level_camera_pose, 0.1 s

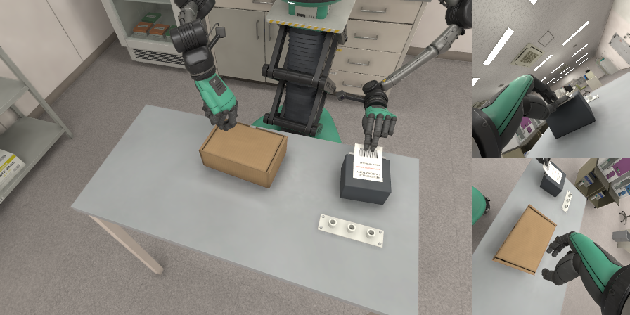R -104 546 536, -33 94 8, 79 32 -52, 35, tips 15 22 124, 24 72 125, 6 72 125, -10 40 66, -22 39 59. L 305 663 503, -23 48 -85, 11 88 46, 0, tips 15 -42 123, 23 -53 125, 7 -53 125, -9 -41 57, -21 -41 52. Base. Camera 747, -8 80 59, 100 9 0
R474637384467594508579532448035t500500500i500500500m500500500r500500500l500500500 L576666376477548415511588546000t500500500i500500500m500500500r500500500l500500500 B500500500

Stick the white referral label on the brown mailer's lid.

R474636384466594508579532448036r500501499 L576655374477548415512588546000t501489496i499508497m499505498r499499499l500499500
